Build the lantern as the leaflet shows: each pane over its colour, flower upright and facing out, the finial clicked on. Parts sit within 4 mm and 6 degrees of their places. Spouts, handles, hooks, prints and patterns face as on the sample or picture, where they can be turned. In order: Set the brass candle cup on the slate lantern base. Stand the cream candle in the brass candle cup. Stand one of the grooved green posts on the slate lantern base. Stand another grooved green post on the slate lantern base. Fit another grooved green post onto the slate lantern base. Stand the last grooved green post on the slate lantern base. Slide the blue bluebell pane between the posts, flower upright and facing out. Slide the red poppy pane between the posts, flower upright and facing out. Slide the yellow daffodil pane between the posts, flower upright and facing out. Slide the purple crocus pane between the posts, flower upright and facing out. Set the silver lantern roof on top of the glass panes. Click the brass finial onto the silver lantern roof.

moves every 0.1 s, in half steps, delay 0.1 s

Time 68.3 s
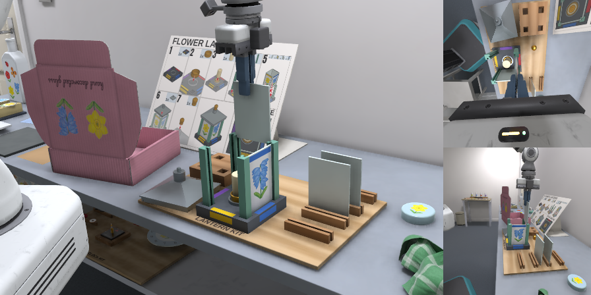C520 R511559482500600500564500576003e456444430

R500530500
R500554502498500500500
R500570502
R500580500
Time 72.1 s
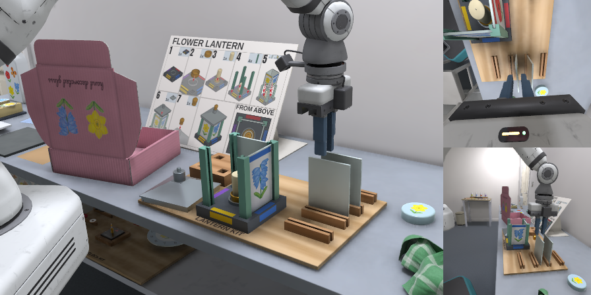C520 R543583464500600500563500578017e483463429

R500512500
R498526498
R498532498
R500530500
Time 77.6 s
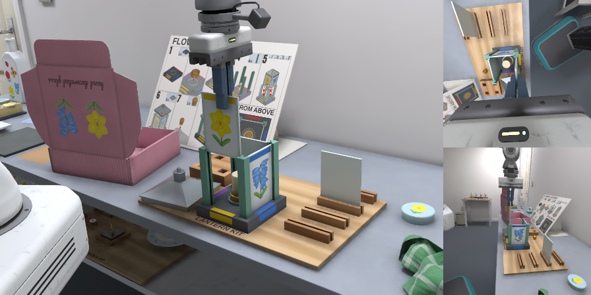C520 R500559462500600500435500424003e448437418

R500554500
R500570500
R500580500
R500578500
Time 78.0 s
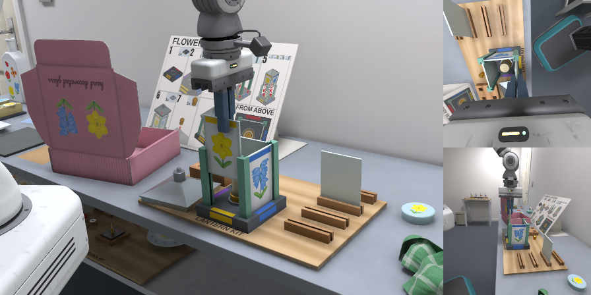C520 R500572462499600500435499424003e453440422

R500562500
R500544500502500498500
R500530500
R500520500
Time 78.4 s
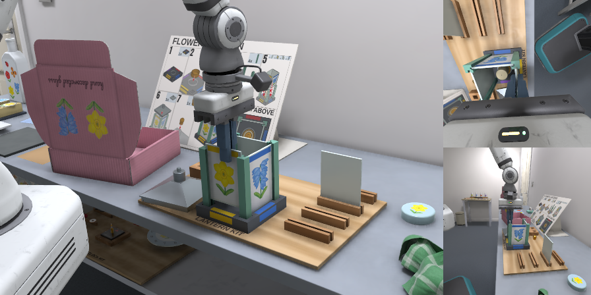C520 R500583462500600500435500424003e461446429

R500512500
R500506500
hold
R500502500
hold
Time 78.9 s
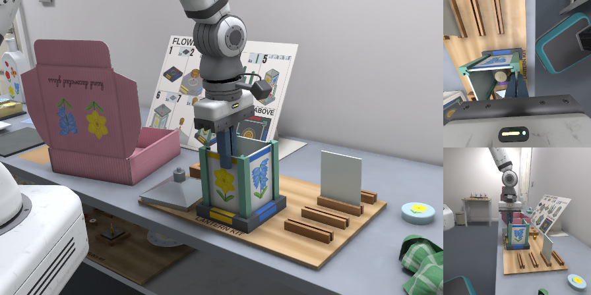C520 R500586462500600500435500424003e462448430

hold
R500502500500500500511
hold
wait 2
R498490500
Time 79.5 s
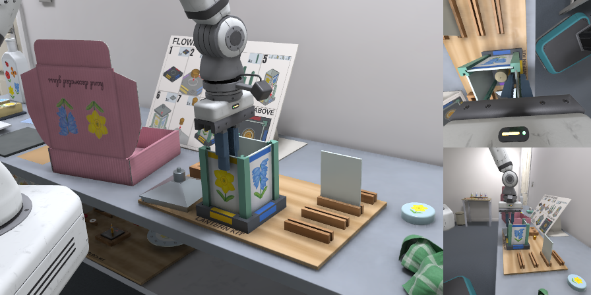C520 R500587462500600500435500424014e463448430

R500474500
R502454500500500500503
R508434500
R528432501
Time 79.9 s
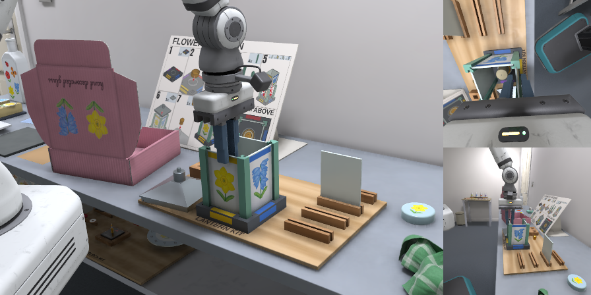C520 R500582462500600500435500424017e460445428

R560446505
R586468508
R602486510
R606498512
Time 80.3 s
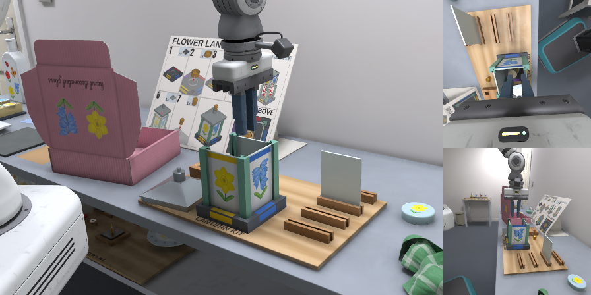C520 R509571462500600500435500424017e460444424

R606504512
R606510512
R604518510
R596526510
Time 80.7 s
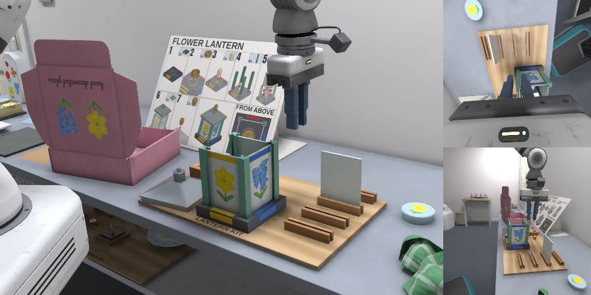C520 R534571465500600500435500424017e473453427

R586536508500500500500
R562538507
R536536505
R516528504
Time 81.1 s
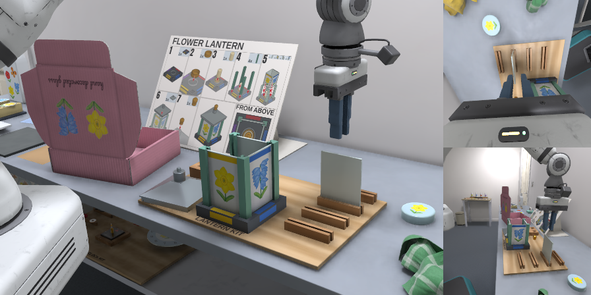C520 R552578467499600500435499424017e485466429

R506520502
R502514500
R500508500
R498506500
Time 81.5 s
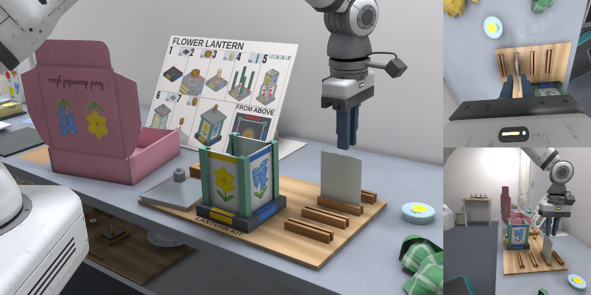C520 R554583467499600500435500424017e488470431

hold
hold
hold
R500512498
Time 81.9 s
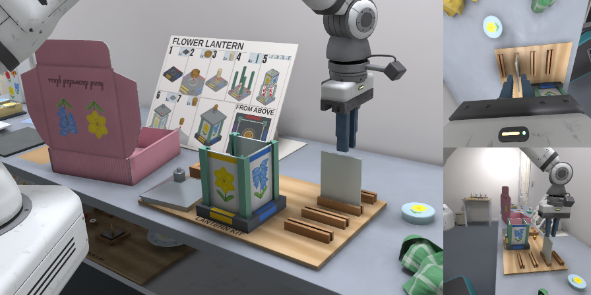C520 R554584467500600500435500424017e488470431

R498524498
R498532498
R500530500
R500524500
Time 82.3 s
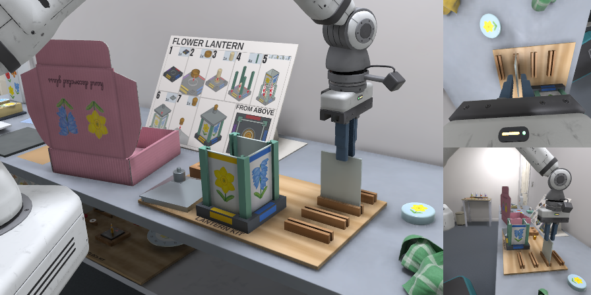C520 R554589467499600500435500424017e489472431

R500518500500500500483
R500512500
R500506500
R500502500
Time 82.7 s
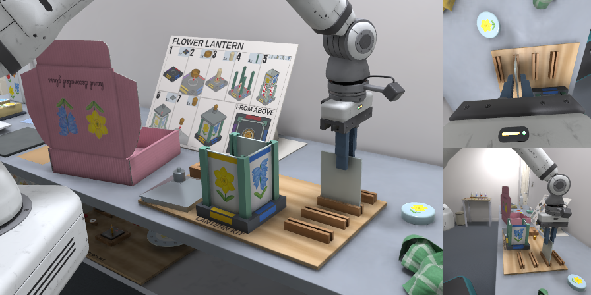C520 R554592467499600500435500424011e491474432

hold
hold
hold
hold
R500482500
